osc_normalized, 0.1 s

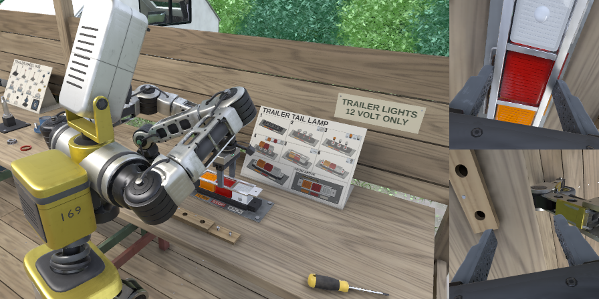R 208 24 921, 0 0 -100, -98 -21 0, 66. L 482 -45 900, 4 0 -100, -98 -20 -4, 69. Base. Camera -264 -707 1514, 66 60 -44, 68 -73 3

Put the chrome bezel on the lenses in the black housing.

[0.000, 0.000, 0.000, 0.000, 0.000, 0.000, -0.20, 0.000, 0.000, 0.000, -0.003, 0.009, 0.000, -0.07, 0.000, 0.000, 0.000]
